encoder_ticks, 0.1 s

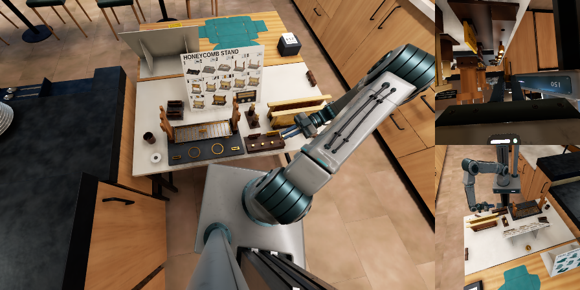R joints 38 58 4 101 22 83 12, 374 -105 923, -43 81 -40, -88 -48 0, 13. Torso joints 610. Base. Head 8 66. Camera -17 158 1598, 40 6 -91, 14 -99 0
2479,2711,2094,3203,2301,2997,2180,13,610,0,0,2048,2139,2798

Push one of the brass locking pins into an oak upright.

2406,2653,2098,3232,2212,2964,2166,7,610,0,0,2048,2137,2796
